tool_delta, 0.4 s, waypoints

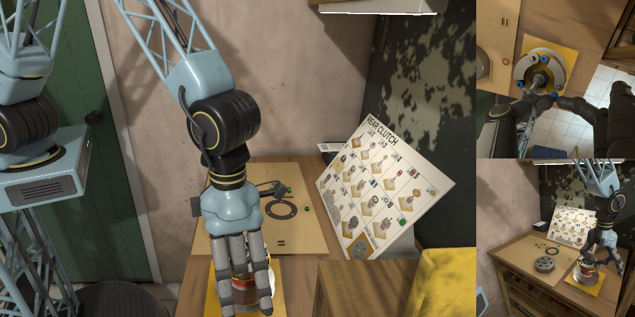R -23 419 394, 1 100 0, 22 0 -98, 6, tips 0 -16 158, 30 109 170, 0 12 160, -30 100 174. Camera 570, -2 46 89, 100 4 0

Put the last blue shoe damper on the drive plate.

R500500502500500500494t500502499i500503498m500495498r500500500
